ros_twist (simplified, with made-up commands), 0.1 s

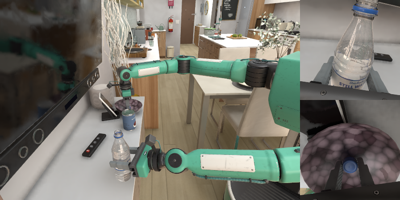R 534 -739 724, -1 0 -100, -44 -90 1, 29. L 794 -349 777, 58 -80 -17, -81 -59 0, 57. Camera 968 92 1214, -53 -73 -44, -80 60 -3

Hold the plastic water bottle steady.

right_twist: {linear: {x: -0.004, y: 0.003, z: -0.058}, angular: {x: 0.00, y: 0.00, z: 0.00}}
right_gripper: {position: 0.018}
left_twist: {linear: {x: 0.000, y: 0.000, z: 0.000}, angular: {x: 0.00, y: 0.00, z: 0.00}}
left_gripper: {position: 0.051}
